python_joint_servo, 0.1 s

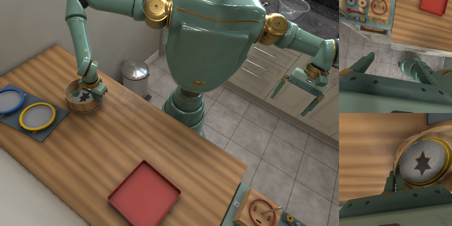R joints 61 98 -87 119 -121 73 23, 275 -477 67, -1 1 -100, -35 -94 0, 4. L joints 68 77 -35 135 -122 114 -14, 366 290 322, 34 -21 -92, -55 -83 -1, 110. Torso joints 386. Base. Camera 849 -188 891, -55 6 -83, -7 99 12
right.servo_j([1.070, 1.716, -1.514, 2.077, -2.106, 1.279, 0.406])
right.gripper.move(0.004)
left.servo_j([1.180, 1.336, -0.607, 2.363, -2.121, 1.987, -0.251])
left.gripper.move(0.110)
torso.move(0.386)
base.move(0.000, 0.000, 0.000)

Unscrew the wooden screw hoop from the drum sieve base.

right.servo_j([1.071, 1.676, -1.516, 2.018, -2.095, 1.272, 0.552])
right.gripper.move(0.000)
left.servo_j([1.188, 1.327, -0.612, 2.361, -2.128, 1.997, -0.253])
